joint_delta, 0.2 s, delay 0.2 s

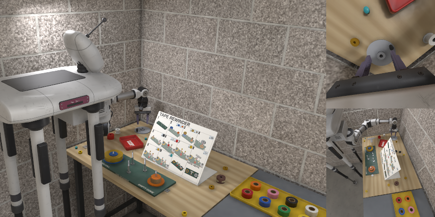R joints -62 88 87 77 93 93 114, 795 244 77, 0 0 -100, -78 62 0, 55. Torso joints 638. Base. Camera -660 -1250 996, 69 62 -36, 68 -73 3

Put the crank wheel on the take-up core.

R528486513421513473611500 B500500500
